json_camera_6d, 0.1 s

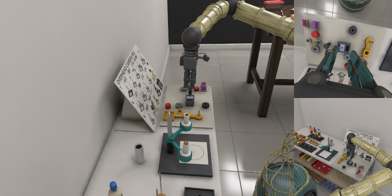R 212 -78 1198, 7 83 55, -29 55 -79, 36. Camera 1529, -8 -83 -55
{"arm": {"position": [0.212, -0.078, 1.198], "rotation": [0.956, 0.106, -0.274, -0.286, 0.546, -0.787], "gripper": 0.036}}

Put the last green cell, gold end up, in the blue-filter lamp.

{"arm": {"position": [0.222, -0.098, 1.248], "rotation": [0.955, 0.097, -0.280, -0.286, 0.548, -0.786], "gripper": 0.036}}
